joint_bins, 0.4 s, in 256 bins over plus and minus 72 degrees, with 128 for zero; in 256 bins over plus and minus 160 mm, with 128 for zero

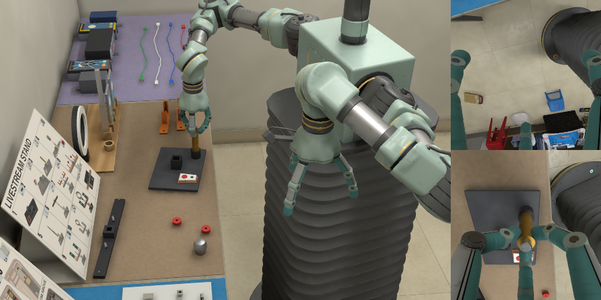R joints 77 71 -92 132 -134 99 88, 344 -322 914, 1 0 -100, -56 83 -1, 15, tips 0 -16 145, 14 8 145, -12 7 144. L joints 120 72 -82 127 -119 148 -89, 304 349 1189, 0 0 -100, 0 -100 0, 142, tips 0 82 147, 71 -41 147, -71 -41 147. Torso joints 406. Base. Camera 783 1168 1959, -28 -76 -59, -94 35 -1

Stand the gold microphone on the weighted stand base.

124 127 127 126 125 124 130 39 128 128 128 128 128 128 128 128 128 128 128 128 128 128 128 128 255 128 128 128 128 128 128 128 128 128 128 128 128 128
